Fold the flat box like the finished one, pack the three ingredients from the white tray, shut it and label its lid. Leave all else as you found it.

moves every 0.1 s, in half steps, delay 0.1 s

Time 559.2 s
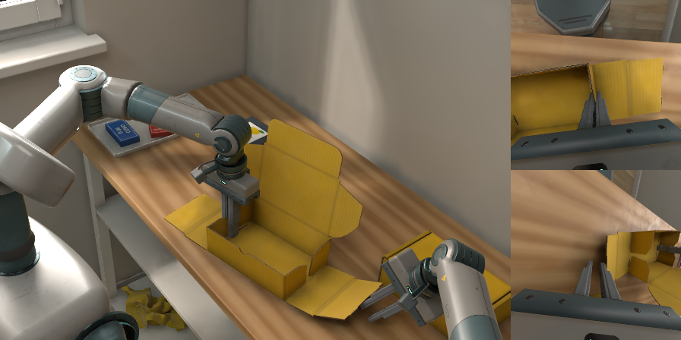C536 R569752483460584537449446567022e580690375 L500758544501600500425501567003e419684571

R471444526508484493518 L497526499
R459440536509482492500
R449442547507484491500
R433448560506488494500e502472555
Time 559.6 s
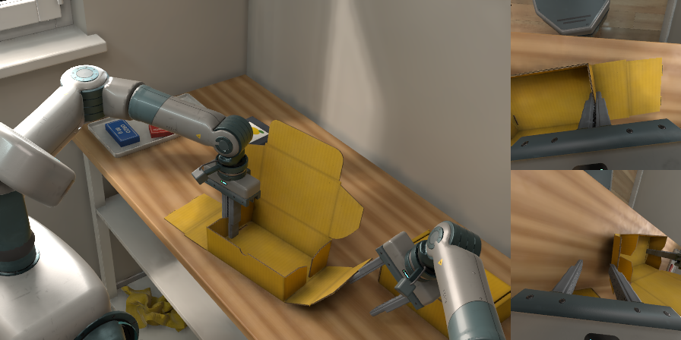C536 R566743486460584537442445561064e580687377 L500758544500600500425500567003e419683571

R422458569e500472567 Le503510501
R415476576e500478574
R415492576
R421514570
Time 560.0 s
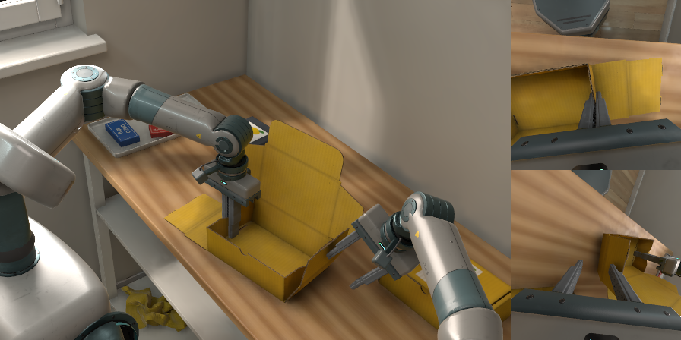C536 R554736496460584537438446556064e581683387 L500758544500600500425500567003e419683571

R430530562
R442542551
R453548542
R466538529
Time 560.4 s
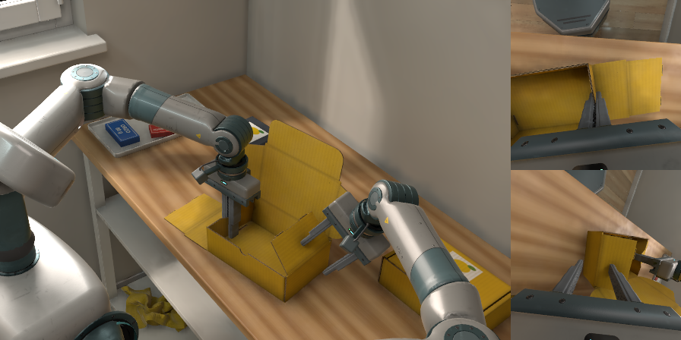C536 R543739507460584537438446556063e580684398 L500758544500600500425500567003e419683571

R479528519500500500494
R494520506
R504518495499500498485
R512516488496500498500
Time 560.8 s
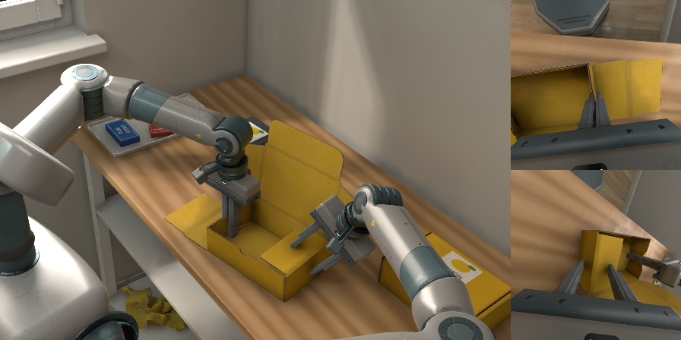C536 R538744511460584537438445556058e580686402 L500758544500600500425500567003e419683571

R512518488493500492490e499490505
R510522489484500484490
R506522494476500475490
R503522498473500470500
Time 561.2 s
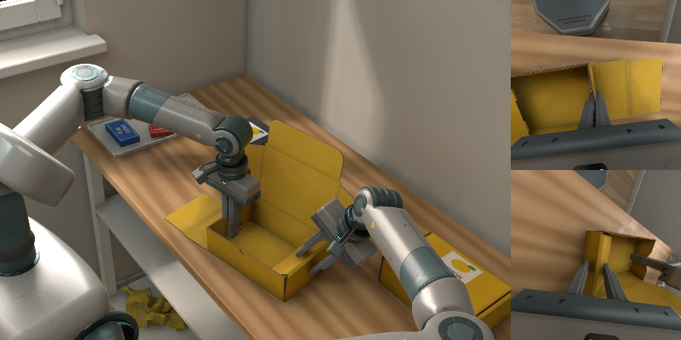C536 R540746509462586535436449558034e580685402 L500758544500600500425500567003e419683571

R500524500473500470494
R501526502474500471500
R499528503475500473500
R498530504476500475500
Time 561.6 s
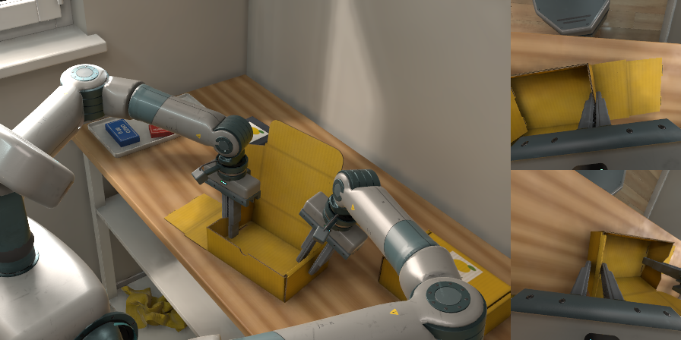C536 R540748509477595522429468563025e577678413 L500758544500600500425500567003e420683571

R497532502477502477500
R495532503480502477510
R495532503482502481506e474482562
R499532503484500481500e476486554
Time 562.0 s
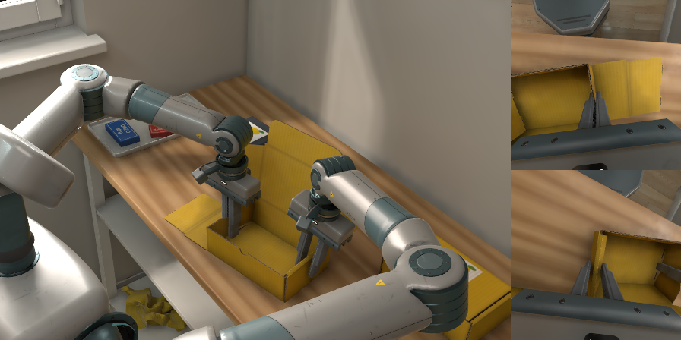C536 R540751509490599509426487566035e573673424 L500758544500600500425500567003e419683571

R505524497486500485494e481490542
R508520493491500489500
R511516491494502494490
R512510488
